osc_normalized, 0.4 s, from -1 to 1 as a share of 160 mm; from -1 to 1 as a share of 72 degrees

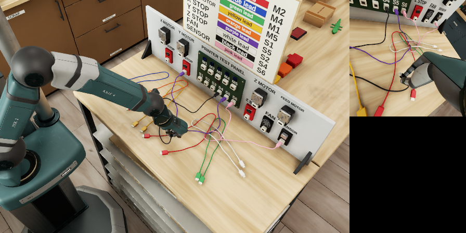R 281 478 47, -33 -4 -94, 73 62 -28, 0, tips 16 37 124, 16 59 126, 7 45 63. Base. Camera 779 20 1009, -45 43 -78, 70 72 -1

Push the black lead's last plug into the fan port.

[0.053, -0.014, -0.082, 0.053, -0.243, 0.349, 1.00, 0.000, 0.000, 0.000, 0.000, 0.000, 0.000, 0.000, 0.000, 0.000, 0.000, 0.000, 0.000]
